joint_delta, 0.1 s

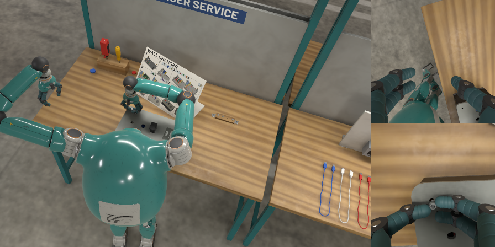R joints 90 26 -67 93 -96 95 8, 415 35 105, 0 0 -100, -26 -97 0, 5, tips 0 -12 129, 12 11 131, -12 9 130. L joints 76 114 -40 119 -58 103 1, 288 398 318, 0 0 -100, 84 -54 0, 55, tips 0 37 146, 12 -36 147, -12 -35 146. Torso joints 480. Base. Camera -805 -202 1737, 58 -3 -81, 5 -100 8

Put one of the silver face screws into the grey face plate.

R500499500499500500500499t500501500i500499499m500500500 L500500500500500500500499t500500500i500501500m500500500 B500500500
